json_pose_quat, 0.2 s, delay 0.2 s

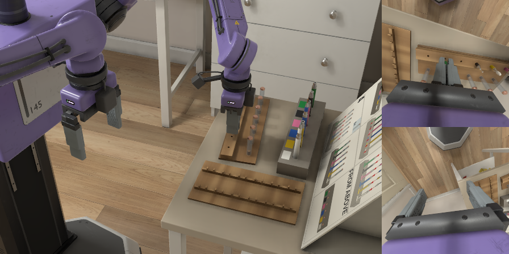R 333 -99 236, 0 0 -100, 0 100 0, 94. L 433 265 49, 0 0 -100, -30 95 0, 7. Base. Camera 874 -639 856, -41 66 -63, 85 52 -1
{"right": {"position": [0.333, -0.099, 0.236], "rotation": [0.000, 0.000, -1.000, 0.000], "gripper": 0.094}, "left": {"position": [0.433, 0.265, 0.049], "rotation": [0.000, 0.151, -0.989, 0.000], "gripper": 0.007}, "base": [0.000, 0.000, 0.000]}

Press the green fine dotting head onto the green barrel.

{"left": {"position": [0.475, 0.328, 0.108], "rotation": [0.000, 0.133, -0.991, 0.000], "gripper": 0.000}}
